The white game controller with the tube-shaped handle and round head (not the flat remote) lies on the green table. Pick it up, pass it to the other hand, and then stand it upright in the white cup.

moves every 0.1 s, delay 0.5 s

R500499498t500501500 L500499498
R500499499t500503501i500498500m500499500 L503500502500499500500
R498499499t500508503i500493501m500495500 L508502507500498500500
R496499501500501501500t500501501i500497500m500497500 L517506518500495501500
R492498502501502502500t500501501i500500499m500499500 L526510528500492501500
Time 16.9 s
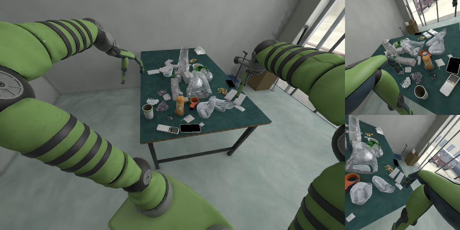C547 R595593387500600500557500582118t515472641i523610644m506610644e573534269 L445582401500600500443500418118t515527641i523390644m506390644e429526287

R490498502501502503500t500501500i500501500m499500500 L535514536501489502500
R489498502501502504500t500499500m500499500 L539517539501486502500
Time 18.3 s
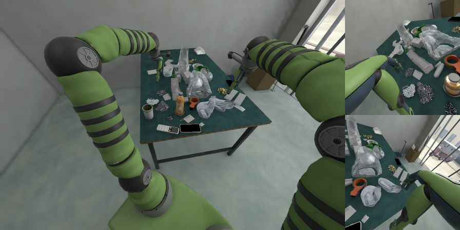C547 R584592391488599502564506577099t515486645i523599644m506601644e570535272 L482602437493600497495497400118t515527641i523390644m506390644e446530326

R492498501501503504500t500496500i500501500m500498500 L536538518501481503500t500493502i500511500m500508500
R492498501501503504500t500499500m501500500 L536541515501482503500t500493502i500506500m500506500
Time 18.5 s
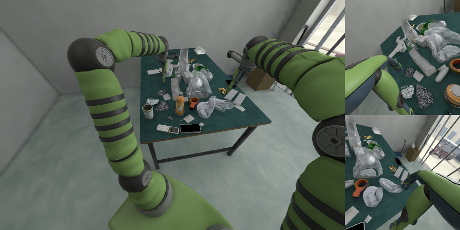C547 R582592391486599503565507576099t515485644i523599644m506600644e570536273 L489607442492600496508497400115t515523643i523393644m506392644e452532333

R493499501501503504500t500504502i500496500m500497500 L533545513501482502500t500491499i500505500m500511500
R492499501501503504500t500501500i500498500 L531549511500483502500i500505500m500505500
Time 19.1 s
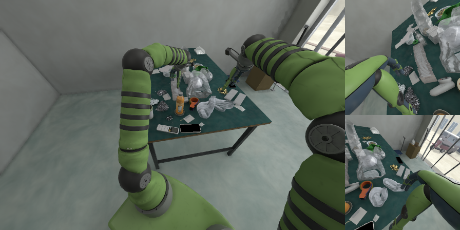C547 R577592393479598505568511572094t515486645i523594644m506596644e569537274 L508628453489599494543499410091t515512645i523407644m506406644e475546353

R494499501501502503500t500508502i500494500m500496500 L508543500t500494500i500505500m500505500
R495499500501502503500t500501499i500498500m500496500 L504533499t500496501i500504500m500503500
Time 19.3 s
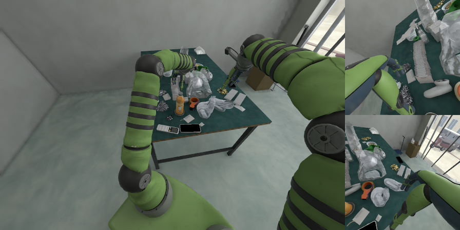C547 R576592393477597506569513571090t515488645i523593644m506594644e569537274 L513638455489599492552499415085t515510645i523410644m506409644e483553358

R496498500501502502500i500497500m500495500 L502521499i500503500m500502500
R497499499500501502500 L501512499t500489502i500508499m500505499
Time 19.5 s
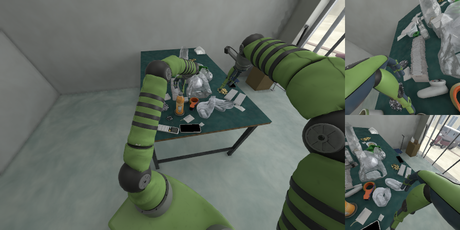C547 R574592394474596506570515570084t515492645i523590644m506593644e568537275 L517648456488599492558500419077t515506645i523414644m506414644e489560361

R498499499500501501500t500500499 L500506499t500498501i500502500m500501500
Ri500498500m500499500 L500502498500499500500t500491501i500506499m500504499
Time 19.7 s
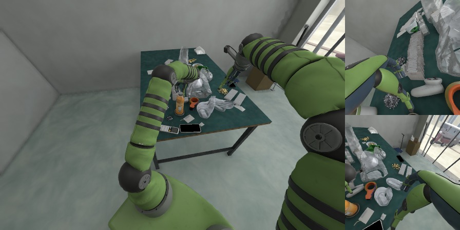C547 R573592394472596506571516569083t515493646i523590644m506592644e568538275 L519657456488599492559501420069t515502645i523417644m506418644e492564364

Rt500508502i500493499m500497499 Lt500504499i500497501m500498501
Rt500502501i500499500m500499500 Li500497500m500499500
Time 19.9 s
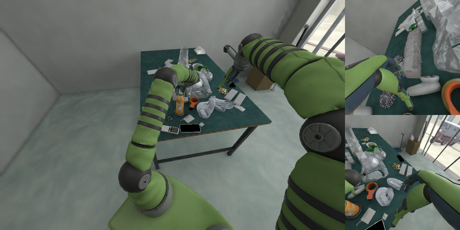C547 R572591395471595507571517568079t515493644i523587644m506588644e568537275 L519662456488599492559501419065t515500645i523420644m506420644e493566365

Ri500502500m500501500
Rt500497499
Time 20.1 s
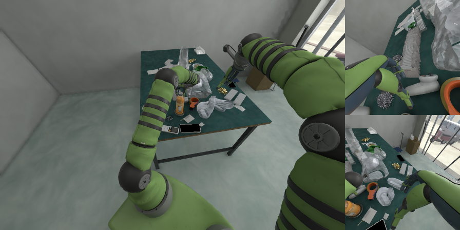C547 R571592395470595507572517568079t515492643i523587644m506587644e568538276 L519664456488599492559501419056t515494646i523424643m506422643e494567365

hold
hold
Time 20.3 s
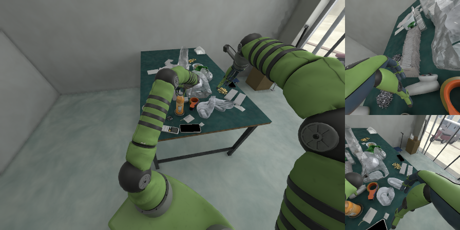C547 R571591395470595507572517567076t515495644i523585644m506586644e568538276 L519664456488599492560501420054t515493646i523425643m506423643e494567365

R501498497 L500497498
hold
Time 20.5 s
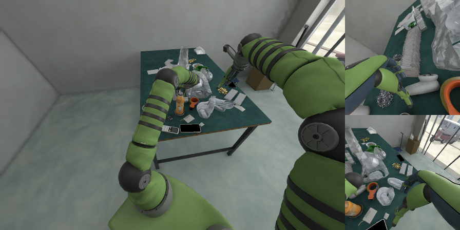C547 R571591395470595507572517567074t515496645i523585644m506586644e568538276 L519664456488599492560501420061t515497646i523421644m506421644e494567365

hold
hold
L500500499
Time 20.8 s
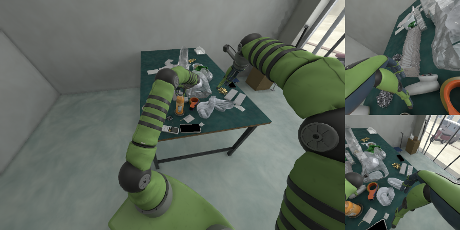C547 R571591395470595507572517567077t515494644i523586644m506587644e568538276 L519664456488599492560501420062t515498645i523421644m506421643e494567365

L501505499
L502512499501501499500
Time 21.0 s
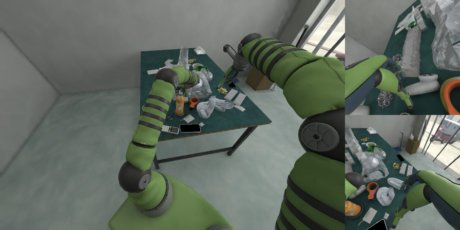C547 R571591395470595507572517567077t515494644i523586644m506587644e568537275 L519664456488599492560501420062t515498645i523421644m506421643e494567365

L503520499e501511506
L502526499501501499500
L501527499
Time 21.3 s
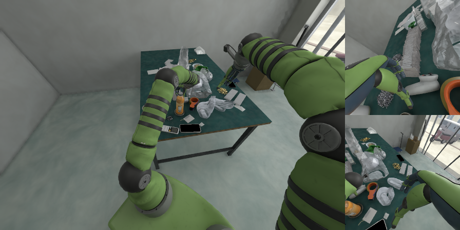C547 R571591395470595507572517567077t515494644i523586644m506587644e568537275 L519664456488599492560501420062t515498645i523421644m506421643e494567365

L501524499
L501518499
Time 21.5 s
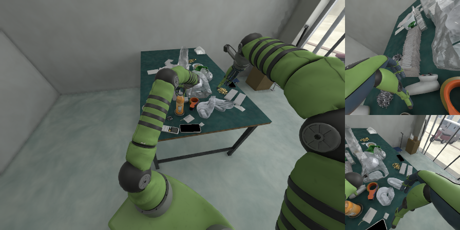C547 R571591395470595507572517567077t515494644i523586644m506587644e568537275 L519665456488599492560501420062t515498645i523421644m506421643e494568365

L500514498t500498500i500502500m500502500
L500510498t500492500i500508500m500508500
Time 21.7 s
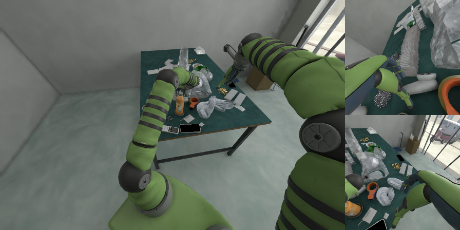C547 R571591395470595507572517567077t515494644i523586644m506587644e568538275 L520669456489599492559501419062t515498645i523421644m506421643e494570367

L500505499t500488501i500512500m500512500
Lt499488501i500512500m500512500
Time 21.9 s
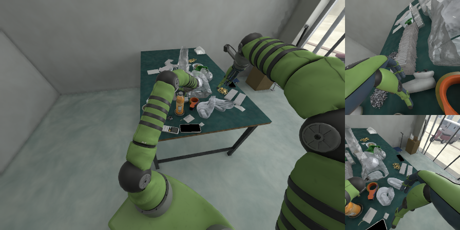C547 R571591395470595507572517567077t515494644i523586644m506587644e568537275 L520674456489599492559500419062t515498645i523421644m506421643e495572368

Lt499488500i500512500m500499500
Lt500501500i500511500
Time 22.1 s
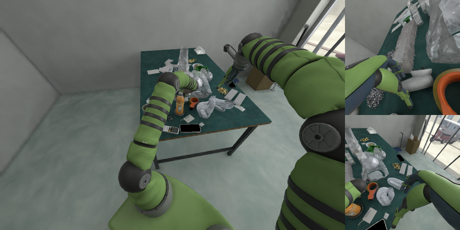C547 R571591395470595507572517567077t515494644i523586644m506587644e568537275 L520678456489599493559501419062t515498645i523421644m506421643e496573368

Lt500496501i500502499m500504499
L500500498t501487501i498509496m500509498
